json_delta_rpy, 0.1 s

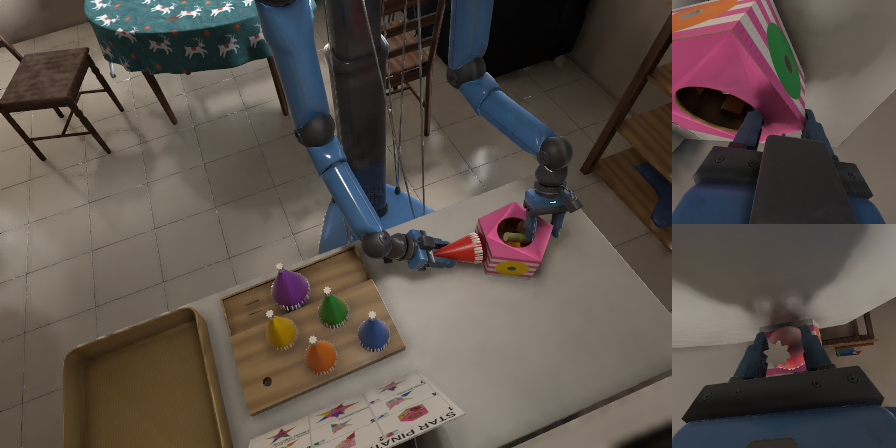R 442 19 41, 19 82 -54, -98 22 0, 46. L 504 250 90, 39 -10 -91, 24 97 0, 54. Base. Camera 900 -361 1094, -53 11 -84, 35 93 -10

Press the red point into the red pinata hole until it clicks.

{"right": {"position": {"x": 0.6, "y": 2.2, "z": 0.2}, "grip": 0.46}, "left": {"grip": 0.47}}
